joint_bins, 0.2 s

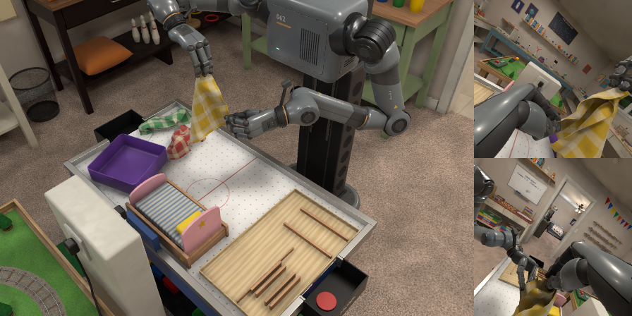R joints 50 74 -21 126 122 -60 -17, 457 -67 409, 0 35 -94, 18 92 34, 0, tips 15 40 125, 24 54 126, 6 54 125, -13 47 121. L joints -16 21 -33 143 10 -37 82, 449 11 267, 25 -94 -23, -97 -25 -2, 0, tips 16 -38 124, 24 -50 125, 6 -48 125, -13 -47 121. Torso joints 631. Base. Camera 1134 753 1070, -50 -52 -69, -70 72 -4

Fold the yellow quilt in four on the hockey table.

129 128 128 128 128 128 128 0 128 128 128 128 128 128 128 128 128 128 128 128 150 176 128 131 124 131 173 0 128 128 128 128 128 128 128 128 128 128 128 128 128 128 128 128
